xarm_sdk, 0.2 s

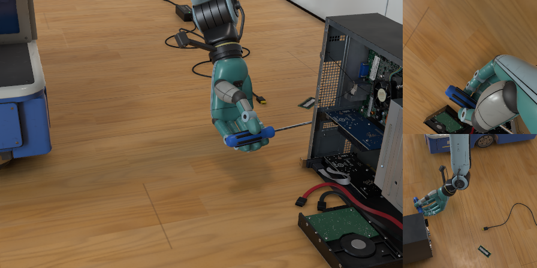R 465 617 92, 96 15 -22, -20 -12 -97, 18, tips 18 38 148, 26 75 149, 4 73 149, -15 72 144, -33 70 130. Camera 1283 236 573, -83 29 -47, 32 95 3
arm.set_servo_cartesian([464.7, 617.1, 91.5, -102.8, -4.7, -80.2])
arm.set_gripper_position(135)
arm.move_thumb(18.3, 38.1, 147.7)
arm.move_index(26.0, 74.6, 149.3)
arm.move_middle(4.3, 73.5, 149.4)
arm.move_ring(-15.4, 71.8, 144.2)
arm.move_little(-32.6, 70.2, 129.9)

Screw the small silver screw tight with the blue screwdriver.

arm.set_servo_cartesian([464.7, 619.2, 91.5, -96.1, -4.8, -80.7])
arm.set_gripper_position(26)
arm.move_thumb(18.2, 54.3, 142.7)
arm.move_index(25.3, 65.3, 146.4)
arm.move_middle(4.9, 68.2, 147.3)
arm.move_ring(-14.7, 69.7, 144.0)
